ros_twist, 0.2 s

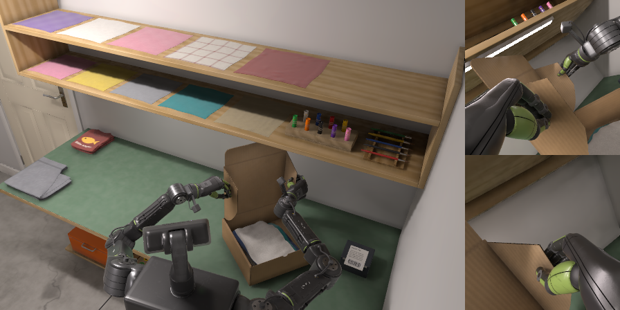R 759 -157 316, 81 49 -32, 56 -81 17, 0, tips 17 50 120, 21 66 124, 4 62 126, -12 67 121, -28 74 109. L 576 68 313, 47 -45 -76, -57 50 -65, 0, tips 14 -42 124, 21 -51 125, 4 -50 124, -13 -51 121, -28 -53 110. Base. Camera -574 -351 1384, 77 27 -58, 33 -94 0

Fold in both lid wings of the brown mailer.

right_twist: {linear: {x: -0.025, y: -0.008, z: -0.010}, angular: {x: -0.04, y: -0.03, z: 0.00}}
right_gripper: {position: 0.000}
right_thumb: {thumb_x: 0.000, thumb_y: 0.005, thumb_z: 0.001}
right_index: {index_x: 0.000, index_y: 0.000, index_z: 0.000}
right_middle: {middle_x: 0.000, middle_y: 0.000, middle_z: 0.000}
right_ring: {ring_x: 0.000, ring_y: 0.000, ring_z: 0.000}
right_little: {little_x: 0.000, little_y: 0.000, little_z: 0.000}
left_twist: {linear: {x: -0.017, y: -0.013, z: -0.006}, angular: {x: 0.00, y: 0.00, z: 0.00}}
left_gripper: {position: 0.000}
left_thumb: {thumb_x: 0.000, thumb_y: 0.000, thumb_z: 0.000}
left_index: {index_x: 0.000, index_y: 0.000, index_z: 0.000}
left_middle: {middle_x: 0.000, middle_y: 0.000, middle_z: 0.000}
left_ring: {ring_x: 0.000, ring_y: 0.000, ring_z: 0.000}
left_little: {little_x: 0.000, little_y: 0.000, little_z: 0.000}
cmd_vel: {linear: {x: 0.000, y: 0.000}, angular: {z: 0.00}}
